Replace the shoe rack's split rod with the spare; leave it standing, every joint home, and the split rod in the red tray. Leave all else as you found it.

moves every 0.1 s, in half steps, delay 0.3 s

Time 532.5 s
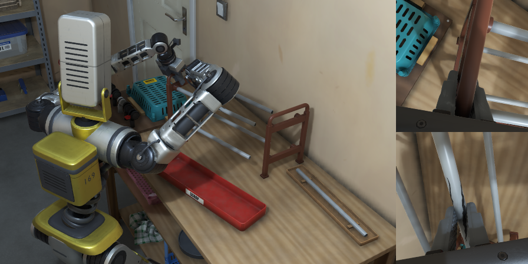C534 R520741641533587536440549436015e519671555 L485739687533590529573495432014e402721667

R468540421485502514500e548566460
R487552419479502519500e544568458
R499560417477502523500e533562454
R499562417476502524500e529566452
R499562417476502524500
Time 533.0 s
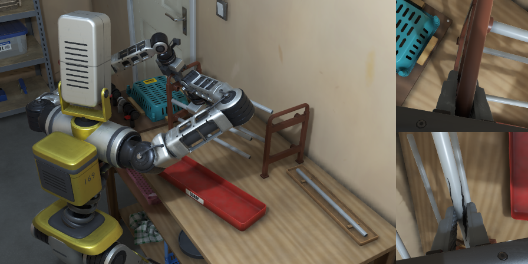C534 R514746624529591531438542434015e530683543 L485739687533590529573495432014e402721667

R498558420476502524500e514560453
R499552427478502520500e511560459
R499546437481502518500e504546464
R498536448485502514500
R498526461490502510500
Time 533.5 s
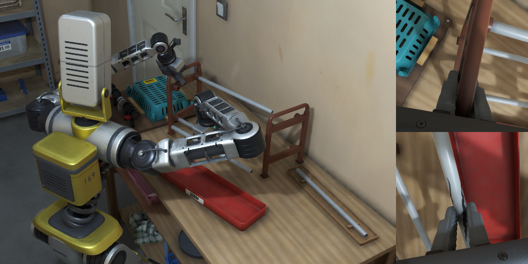C534 R514762601508599509431512429015e537701530 L485739687533590529573495432014e402721667

R501514479494500505500
hold
R500500500
hold
R500504500
